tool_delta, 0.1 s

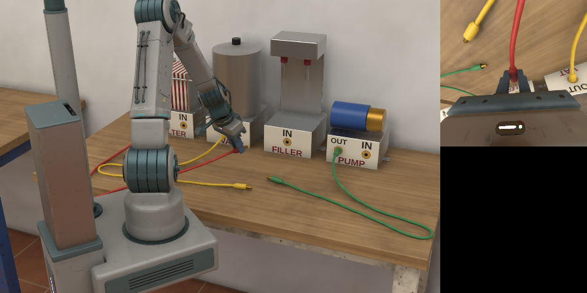R 35 805 1686, 34 91 25, -60 1 80, 17. Base. Camera 898, -1 43 90, 100 3 0

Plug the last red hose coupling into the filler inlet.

R454478521492500483483 B500500500
